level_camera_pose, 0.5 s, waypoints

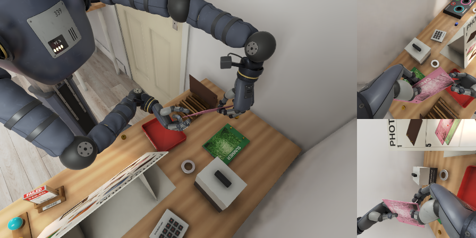R 46 547 390, 94 -34 -4, 16 54 -82, 18, tips 15 31 124, 23 64 126, 6 63 125, -10 41 66, -21 39 59. L 160 487 384, -37 87 33, -31 -45 84, 0, tips 14 -41 124, 24 -52 126, 6 -53 125, -10 -43 56, -22 -42 51. Base. Camera 743, 3 82 57, 100 -3 0
R512637347594466496516554418018t500500500i500500500m500500500r500500500l500500500 L540622346463587533469455584000t500500500i500500500m500500500r500500500l500500500 B500500500

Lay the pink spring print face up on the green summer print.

R513636347594466496516555418017t500501500i500497499m500498500 Lt502484494i498508497m500507497r500501500
